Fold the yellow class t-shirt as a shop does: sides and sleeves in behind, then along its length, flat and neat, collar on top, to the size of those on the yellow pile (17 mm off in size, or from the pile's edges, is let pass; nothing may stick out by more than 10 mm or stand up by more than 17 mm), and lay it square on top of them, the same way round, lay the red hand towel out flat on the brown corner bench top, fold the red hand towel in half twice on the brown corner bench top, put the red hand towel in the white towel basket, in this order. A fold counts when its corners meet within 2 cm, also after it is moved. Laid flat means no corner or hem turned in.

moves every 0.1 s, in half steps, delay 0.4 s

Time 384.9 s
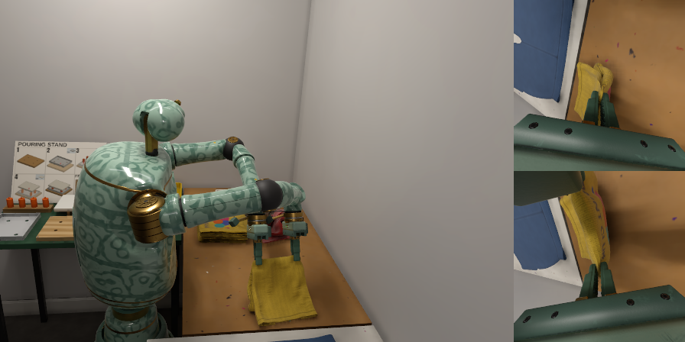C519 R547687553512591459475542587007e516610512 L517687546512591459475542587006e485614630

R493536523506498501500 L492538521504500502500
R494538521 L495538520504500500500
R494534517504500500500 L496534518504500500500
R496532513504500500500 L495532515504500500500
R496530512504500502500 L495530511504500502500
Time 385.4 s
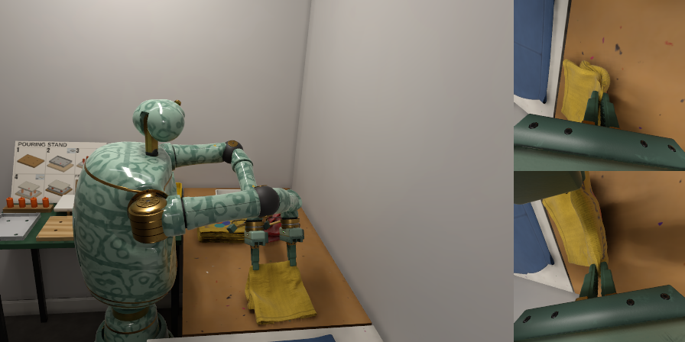C519 R545696559511591461474541588007e515617517 L515696552511591461474540588006e484618633

R496528512504500502500 L496528509504500502500
R496528509506500501500e500526500 L497528510504498502500
R496526507e499526497 L497526510504498500500
R497520505 L497520505
R497512505502500501500 L496512503502500501500
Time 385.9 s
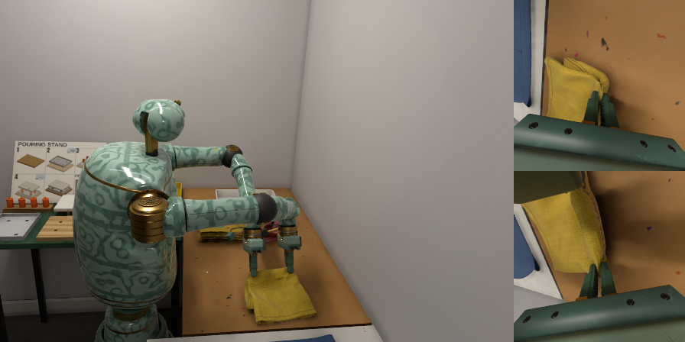C519 R544705563510593464474537589007e514624521 L514705556510593464474537589006e484623634

R499504502
L500502500
L500500500
hold
hold
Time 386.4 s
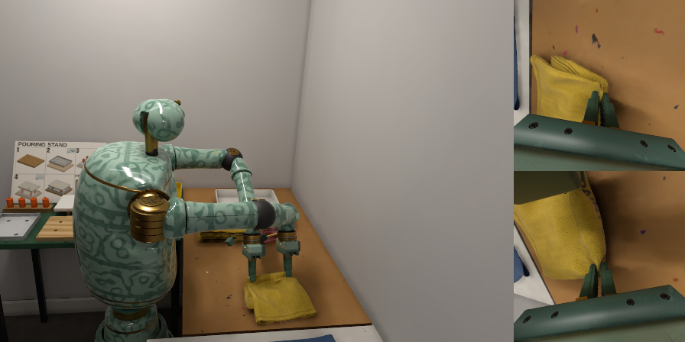C519 R544711565510594467474534590007e513630521 L513711558509594467473534590006e484626634

R500502500 L500502500
R499506502 L500506500
R497512501 L497512501
R497514501 L497514501
R499512502 L499512502
R500508500500500500505 L499508502500500500510
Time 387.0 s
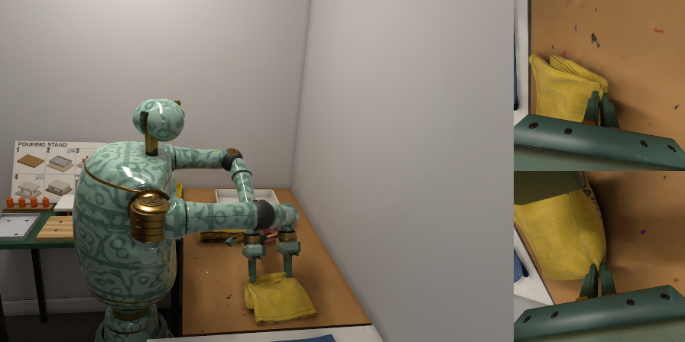C519 R544712565510594467474534590007e513630522 L513711558509594467473534590006e484627634

R500506500 L499506502502500501503
R499504502503498499506
L497500501503500499507
R498500504504500502506 L496502503503500499513
R497500505 L498502504504500502500
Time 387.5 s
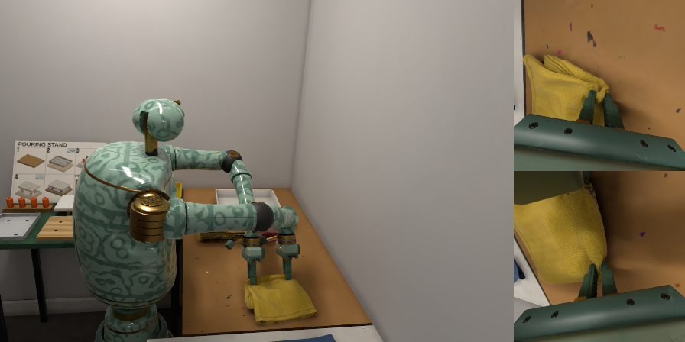C519 R544715565509594467474534590012e512632523 L513714558509594467473534590010e484629634

R497500505504500502506 L499500506505500503505
R496500507506500501500 L498498508506500501500
R496498512508500502504 L495498511506500501505
R495496515508500502500 L493498514508500502500
R494494517510500503500 L494496517510500503500
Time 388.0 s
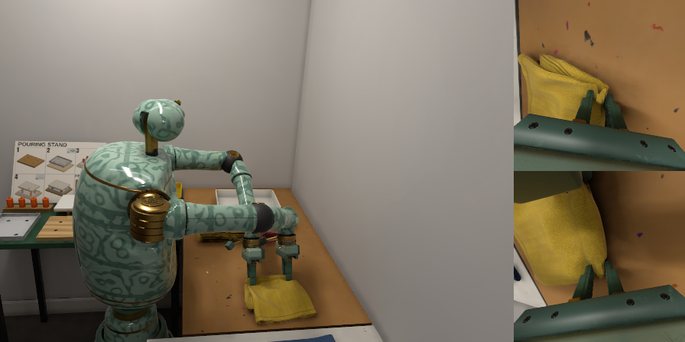C519 R543715566509595470473532591028e513633522 L513715559508595470473531591028e484628633

R496492513510500503500 L496494513510500503500
R497492510510500503500 L496492509510500503500
R497486505510500503500 L496484504512500504500
R497478501510500503503 L499476502512502504500
R498466499512500504500 L500468500512502504500
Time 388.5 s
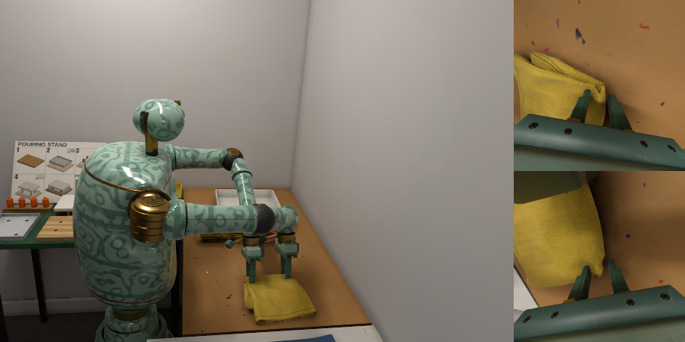C519 R542714570507597477472524593032e513632520 L512714563507597477472524593033e485625632

R500458500512500504500 L498462499512500504500
R498456499512500504500 L498458499510500503500
R498460499510500503500 L498460499510500503500
R498468499508500502500 L498468499508500502500
R498478499 L500478500
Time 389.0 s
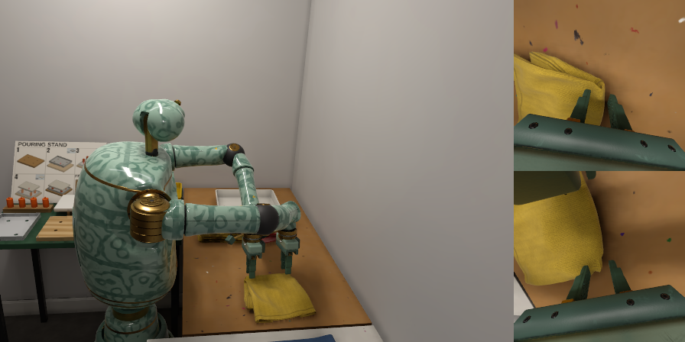C519 R542707571504599487472513595035e516628513 L512707564504599488472513595033e486617627

R500488500502500501500 L498488499502500501500
hold
hold
R498500499
hold
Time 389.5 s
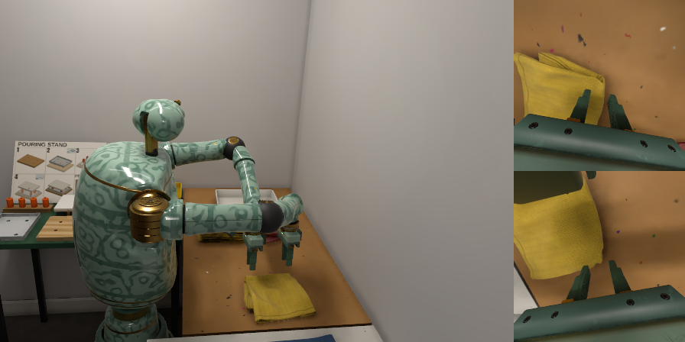C519 R542700571502600493472507596035e518624508 L512699564502600493472507596033e486611625

hold
B500500495
B500498481
B500496463
L499500497 B500495449
B500495443
B499495445
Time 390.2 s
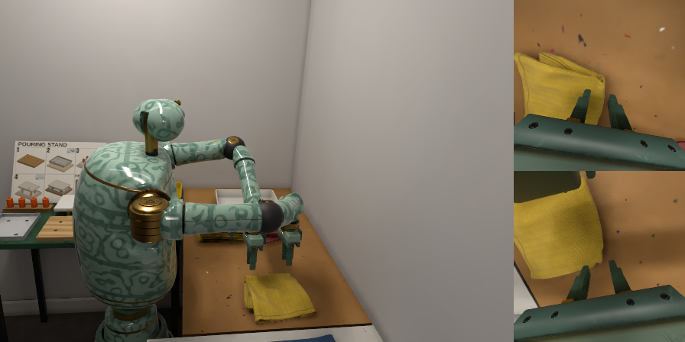C519 R542700570502600493472507596035e518624508 L512699563502600493472507596033e486611624

B499496456
B500497473
hold
hold
hold
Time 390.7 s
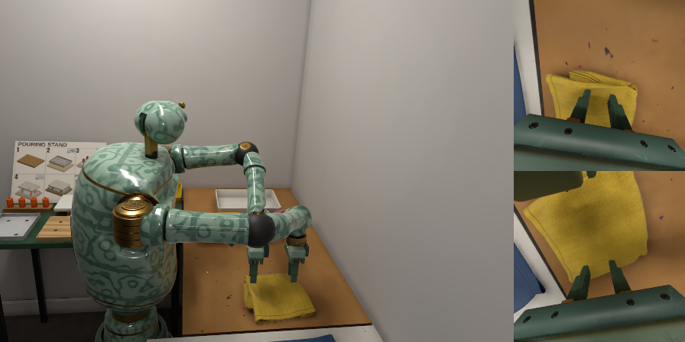C519 R545700543501600493490507599035e510624487 L514700542501600493489507599033e500611607

hold
hold
hold
hold
R500498500500502500500
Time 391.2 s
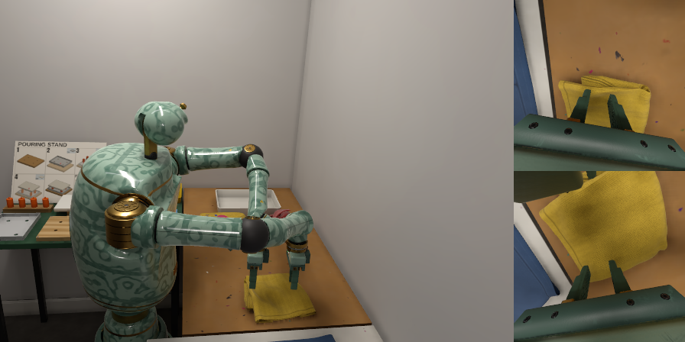C519 R545700536501600493494507600035e508624481 L514699537501600493494507600033e503611602

hold
R501500498500506500500
R503500499503508499500
R504498500503512499500 L501500498
R505498498503514499500
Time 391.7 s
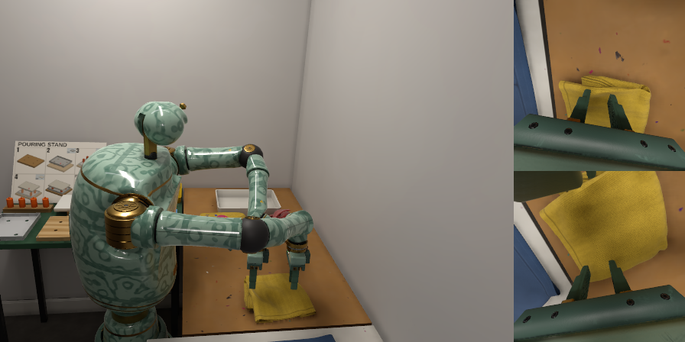C519 R545700536501600493495507600035e508624481 L514699536501600493494507600033e503611602

R506500496503516499500
R509500495503520499500 L499498497
R510498498503522499500
R510498498503524499500 L499500497500498500500
R509498495504524500500 L501500498
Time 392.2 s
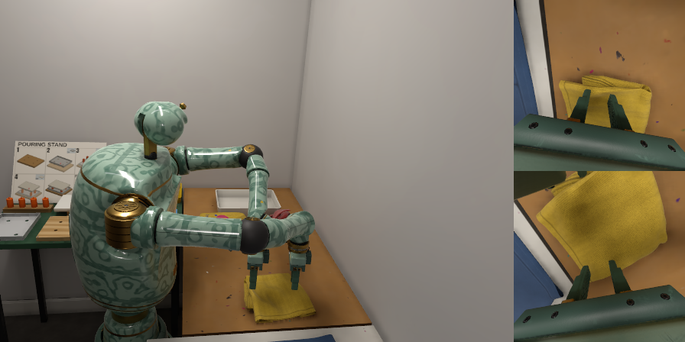C519 R546700536500600495504505600035e508625481 L514700536501600493494507600033e503612602

R511498496504526500500 L501500498
R511500496504528500500 L500500496502500501500
R511500496504530500500
R512498495504532500500 L502500496
R512498495504532500500 L502500496500498500500
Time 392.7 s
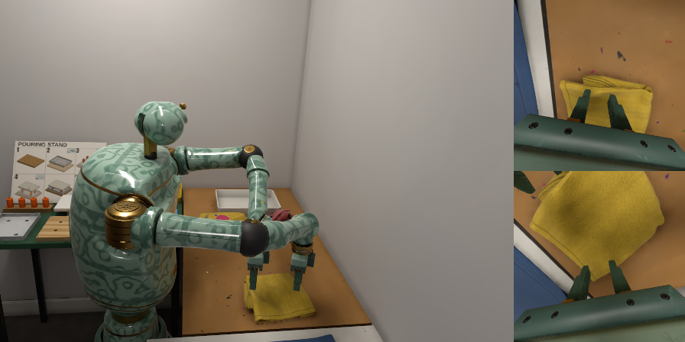C519 R549700535500600497524503597035e508626480 L514700536501600493493507600033e503612601

R513498495504532500500
R514498494504534500500 L500500496
R512500495505536503500
R512500495505536503500 L500500496503498499500
R512498495504534502500 L502498496
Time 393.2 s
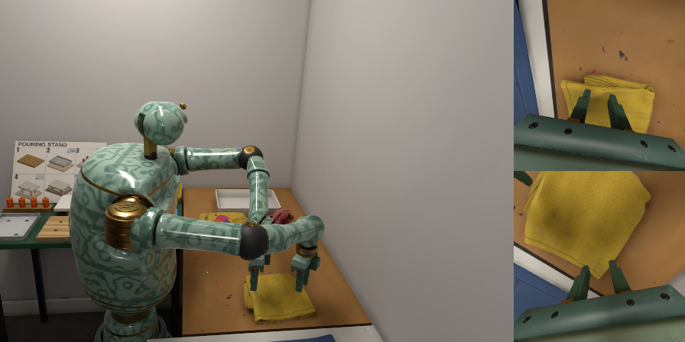C519 R552700534499600502551499586035e507628479 L515700535500600494492506600033e503612600

R512498495504534502500 L503498495
R511500496505536503500 L500500496
R510500494505536503500 L500500496
R510498494503534504500 L500500496500498500500
R507498495503534504500 L501500494502498501500
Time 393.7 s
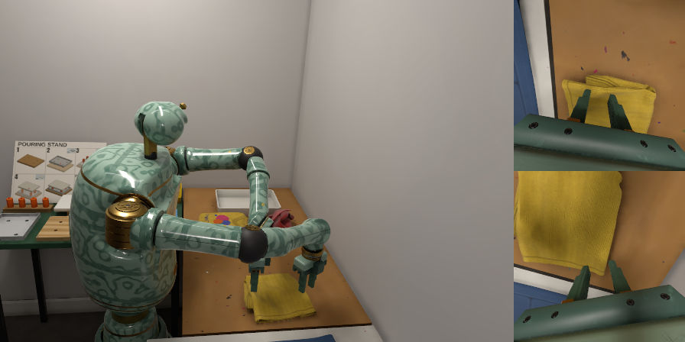C519 R557700532498600506578497562035e507630478 L516700534501600495491505599033e503612598

R506498496503532504500 L502500496
R507500495503532504500 L502500496
R507498495503532504500 L501500494500498500500
R504498496503530504500 L501500494
R503498495503528504500 L504500493502498501500
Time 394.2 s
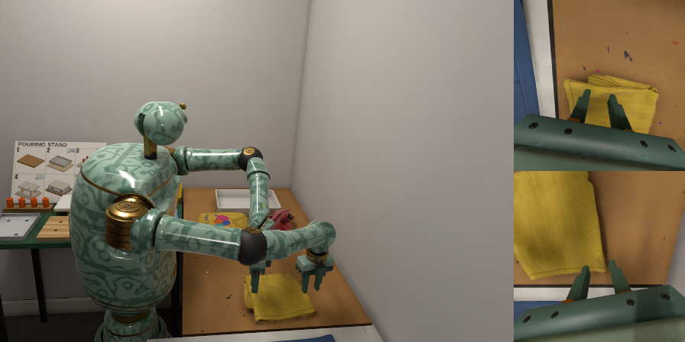C519 R559700531498599510594499534035e507631478 L516700532500600496490504599033e503613596

R503500495503526504500 L504500493502498501500
R500500496501526503500 L503500490502498501500
R498500495500528504500 L503500490503496499500
R498500495502528505500 L504502488
R498500495502528505500 L506502487502498501500
